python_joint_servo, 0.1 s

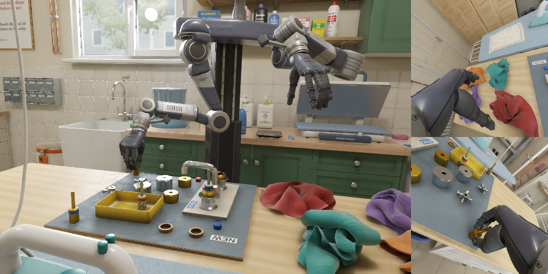R joints 89 -17 3 113 33 -77 -61, 172 -449 45, 0 0 -100, 83 -56 0, 15, tips 15 32 124, 23 62 125, 5 61 126, -10 40 60, -21 40 54. L joints 10 82 -73 86 45 -93 68, 546 -16 310, 0 0 -100, -100 0 0, 96, tips 15 12 123, 21 -106 124, 4 -106 125, -13 -107 122, -28 -104 102. Torso joints 721. Base. Camera 1223 -492 352, -94 28 -18, 28 96 3
right.servo_j([1.558, -0.301, 0.059, 1.978, 0.574, -1.340, -1.060])
right.gripper.move(0.015)
right.move_thumb(0.015, 0.032, 0.124)
right.move_index(0.023, 0.062, 0.125)
right.move_middle(0.005, 0.061, 0.126)
right.move_ring(-0.010, 0.040, 0.060)
right.move_little(-0.021, 0.040, 0.054)
left.servo_j([0.176, 1.426, -1.280, 1.506, 0.785, -1.628, 1.179])
left.gripper.move(0.096)
left.move_thumb(0.015, 0.012, 0.123)
left.move_index(0.021, -0.106, 0.124)
left.move_middle(0.004, -0.106, 0.125)
left.move_ring(-0.013, -0.107, 0.122)
left.move_little(-0.028, -0.104, 0.102)
torso.move(0.721)
base.move(0.000, 0.000, 0.000)

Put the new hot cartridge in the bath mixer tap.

right.servo_j([1.552, -0.292, 0.064, 2.005, 0.575, -1.380, -1.054])
right.gripper.move(0.000)
right.move_thumb(0.016, 0.048, 0.119)
right.move_index(0.022, 0.053, 0.123)
right.move_middle(0.005, 0.053, 0.122)
right.move_ring(-0.010, 0.041, 0.057)
right.move_little(-0.021, 0.041, 0.052)
